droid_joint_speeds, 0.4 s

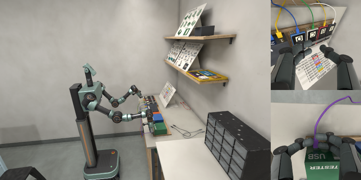R joints 50 6 49 6 -95 -98, 668 -286 856, 7 4 -100, -7 100 3, 5, tips 0 -13 129, 12 7 131, -12 11 130. L joints 33 -7 98 -43 -99 -109, 624 333 1016, 40 57 -71, -10 80 59, 18, tips 0 18 145, 12 -17 146, -12 -17 147. Torso joints 701. Base. Camera 511 -1490 1800, 2 94 -35, 100 -5 -8

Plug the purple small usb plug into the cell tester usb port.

[0.01, 0.00, -0.02, 0.00, 0.01, 0.00, 1.00, 0.000, 0.000, 0.000, 0.000, 0.000, 0.000, 0.000, 0.000, 0.000, 0.00, 0.00, 0.00, 0.00, 0.00, 0.00, 0.86, 0.000, 0.000, 0.000, 0.000, 0.000, 0.000, 0.000, 0.000, 0.000, 0.000, 0.000, 0.000, 0.000]
